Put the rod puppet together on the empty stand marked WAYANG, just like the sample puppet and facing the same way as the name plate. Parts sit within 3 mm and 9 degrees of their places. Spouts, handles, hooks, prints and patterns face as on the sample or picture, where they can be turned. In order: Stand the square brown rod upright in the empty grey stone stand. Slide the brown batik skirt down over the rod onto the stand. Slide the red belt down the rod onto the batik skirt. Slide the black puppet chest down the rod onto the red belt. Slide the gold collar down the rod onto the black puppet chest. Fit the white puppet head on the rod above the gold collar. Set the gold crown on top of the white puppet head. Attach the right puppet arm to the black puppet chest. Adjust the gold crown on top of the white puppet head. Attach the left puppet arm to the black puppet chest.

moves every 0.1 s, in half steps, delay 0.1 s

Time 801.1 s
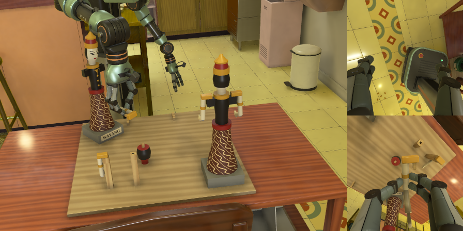C528 R453630520500600500431500427009t500488645i512515646m488513646e411556583 L497735792522595477479481404126t500575645i512426647m488426647e443609809

Rt500513494i500490497m500488495 B543549450
B539546453
B535542458
B529536464
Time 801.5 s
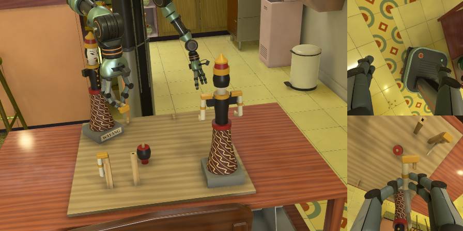C528 R448630532500600500422500438009t500488645i512515646m488513646e415556601 L530735795518595474466481408126t500575645i512426647m488426647e479609819

B524530471
B519524477
B513517484
B507509491
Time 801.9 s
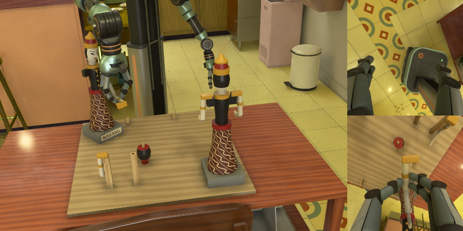C528 R447630540500600500417500444009t500488645i512515646m488513646e419556612 L549735795516595473459481411126t500575645i512426647m488426647e503609824

hold
hold
hold
L500500500
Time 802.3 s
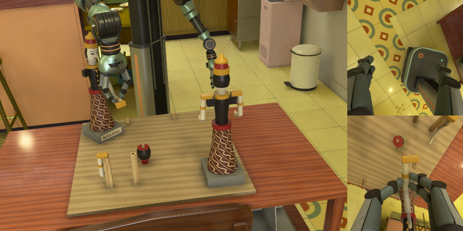C528 R446630540500600500417500445009t500488645i512515646m488513646e420556614 L550734795516595473458481411126t500575645i512426647m488426647e507609824

hold
hold
hold
hold
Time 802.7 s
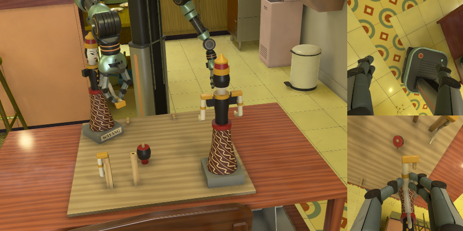C528 R446630540500600500417500445009t500488645i512515646m488513646e420556614 L551735795516595473458481411126t500575645i512426647m488426647e506609824

hold
hold
R513498506500492500500
R525500511500484500500
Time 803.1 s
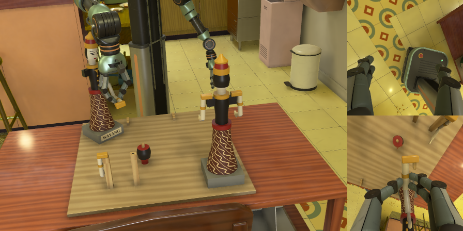C528 R446630540500600500417500445009t500488645i512515646m488513646e420556614 L551735795516595473458482411126t500575645i512426647m488426647e507609824

R542508515500472500500
R549516519500466500500
R556526522500462500500
R552532524501460502500
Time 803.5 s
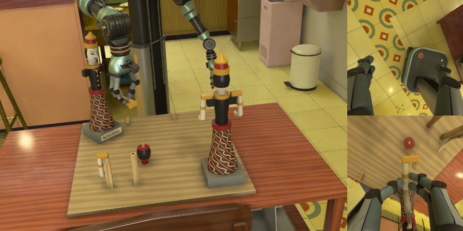C528 R454633543500600501430500429009t500488645i512515646m488513646e421562614 L551735795516595473458482411126t500575645i512426647m488426647e507609824

R551538525500460500500
R548542525500462500500
R545546529498460501500
R543548528500460500500
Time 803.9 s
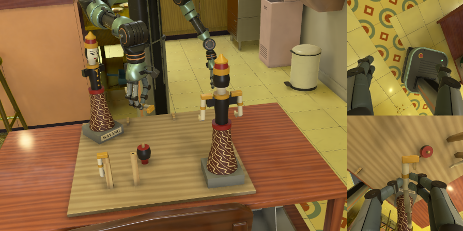C528 R464642548499600501452500412009t500488645i512515646m488513646e425573615 L551735795516595473458482411126t500575645i512426647m488426647e507609824

R541550529499460498500
R542552531499460498500
R539550530500462500500
R538552531500462500500i500489496
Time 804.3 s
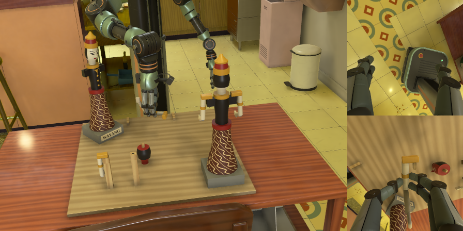C528 R473652553500600500479500402009t500488645i512515646m488513646e429583618 L551735795516595473458481411126t500575645i512426647m488426647e507609824

R536552532500462500500
R536552532499460498500
R536552532499460498500
R536552532500460500500
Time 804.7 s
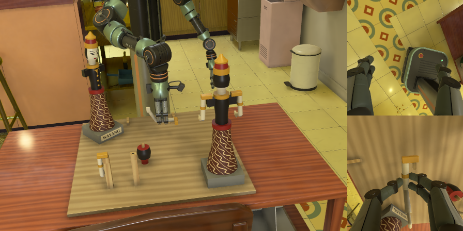C528 R480662558500600500503500400009t500488645i512515646m488513646e434592622 L551735795516595473458481411126t500575645i512426647m488426647e507609824

R538550531500462500500
R537546529500464500500
R528532523500472500500
R521520515500480500500
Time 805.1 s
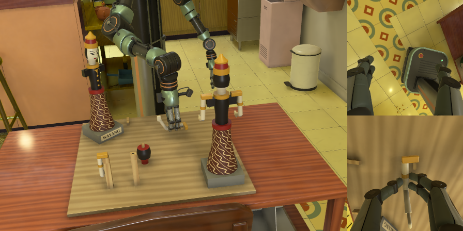C528 R488674565500600500533500405009t500488645i512515646m488513646e440600627 L551735795516595473458481411126t500575645i512426647m488426647e507609824

R511508507497490499500
hold
R498498501500500500500
hold
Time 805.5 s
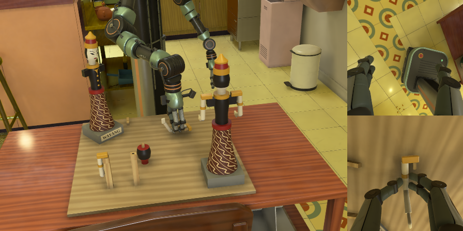C528 R490676566500600500539500408009t500488645i512515646m488513646e442603629 L551735795516595473458481411126t500575645i512426647m488426647e507609824

hold
R499498503
hold
R499502503
R498508501
